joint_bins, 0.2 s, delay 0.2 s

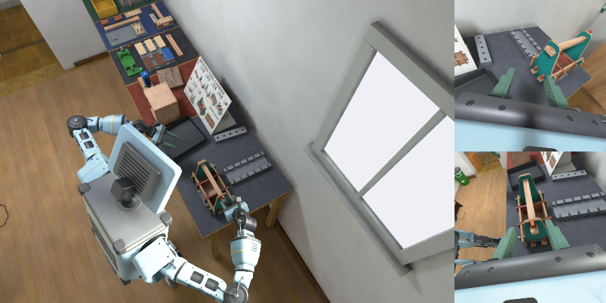R joints 109 70 -99 117 -50 43 -53, 429 -181 291, 14 81 -57, 99 -16 1, 55. L joints 118 93 -120 126 -60 22 -46, 419 299 248, 56 -68 -47, -77 -64 0, 56. Torso joints 488. Base. Camera 88 -609 1791, 30 38 -87, 78 -62 0

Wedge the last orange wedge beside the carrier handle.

129 130 130 128 129 131 128 162 128 128 128 128 128 128 128 129 128 128 128 128
